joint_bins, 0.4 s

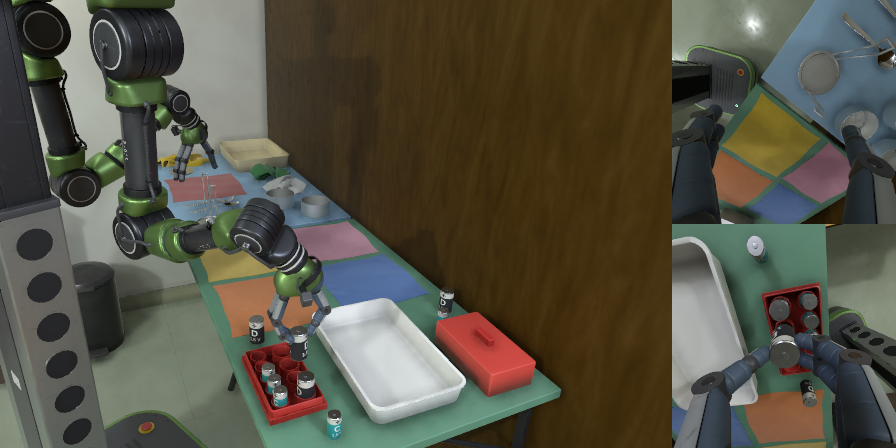R joints 85 -13 127 32 -88 130, 165 -536 946, -1 -1 -100, -87 49 0, 24, tips 0 -22 144, 12 19 146, -12 20 146. L joints -6 -2 131 -10 -90 -168, 462 203 1026, 0 0 -100, 98 17 0, 126, tips 0 75 145, 12 -74 147, -12 -74 147. Torso joints 698. Base. Camera -408 -1111 1523, 70 60 -40, 66 -75 3

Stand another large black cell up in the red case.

125 122 112 129 143 114 19 128 128 128 128 128 128 128 128 128 128 128 128 128 128 128 255 128 128 128 128 128 128 128 128 128 128 128 128 128
